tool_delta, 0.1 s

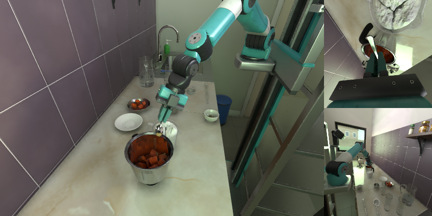R 0 345 445, -39 87 -28, 91 40 -2, 5. Camera 568, 0 57 82, 100 1 0

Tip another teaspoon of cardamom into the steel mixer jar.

R497503498514512492495
